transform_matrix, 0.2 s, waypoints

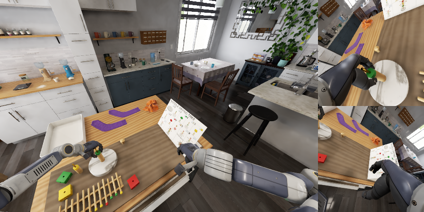R 364 -121 1192, 0 0 -100, 97 26 0, 70, tips 15 5 125, 24 90 126, 6 89 125, -10 40 66, -22 39 60. L 498 416 1013, 0 -2 -100, -96 28 -1, 22, tips 16 -28 124, 24 -66 125, 7 -64 125, -10 -43 56, -22 -42 51. Base. Head 0 37. Camera 120 1 1707, 80 0 -61, 0 -100 0
right matrix: -0.261 0.965 0.000 0.364 0.965 0.261 -0.001 -0.121 -0.001 -0.001 -1.000 1.192; gripper: 0.070; thumb: 0.015 0.005 0.125; index: 0.024 0.090 0.126; middle: 0.006 0.089 0.125; ring: -0.010 0.040 0.066; little: -0.022 0.039 0.060
left matrix: -0.285 -0.959 0.001 0.498 -0.958 0.285 -0.022 0.416 0.020 -0.008 -1.000 1.013; gripper: 0.022; thumb: 0.016 -0.028 0.124; index: 0.024 -0.066 0.125; middle: 0.007 -0.064 0.125; ring: -0.010 -0.043 0.056; little: -0.022 -0.042 0.051
base: 0.000 0.000 0.000
head: 0.001 0.650

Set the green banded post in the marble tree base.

right matrix: -0.261 0.965 -0.001 0.364 0.965 0.261 -0.001 -0.121 -0.001 -0.002 -1.000 1.192; index: 0.024 0.090 0.125; middle: 0.006 0.088 0.125; little: -0.021 0.039 0.060
left matrix: -0.531 -0.847 -0.005 0.499 -0.847 0.531 -0.022 0.415 0.021 -0.007 -1.000 1.013; gripper: 0.007; thumb: 0.016 -0.041 0.121; index: 0.022 -0.055 0.123; middle: 0.007 -0.060 0.124; ring: -0.011 -0.043 0.055
head: 0.002 0.650
